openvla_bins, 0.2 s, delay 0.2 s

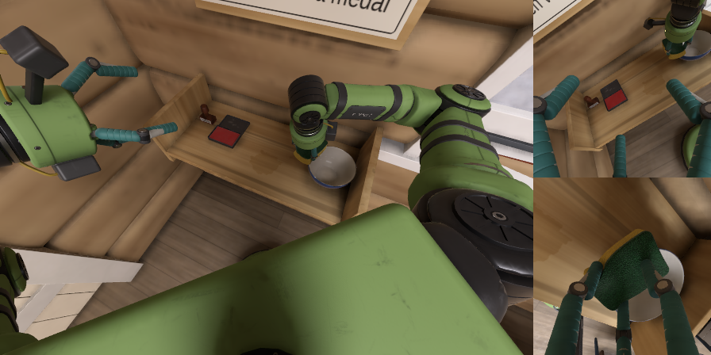R 126 -88 541, 23 22 95, 64 -77 2, 51. L -184 -106 294, 55 -40 73, 80 50 -33, 102. Camera 546, 0 -48 -88

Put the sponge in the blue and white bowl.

139 132 126 127 141 152 125 128 128 128 128 128 128 255
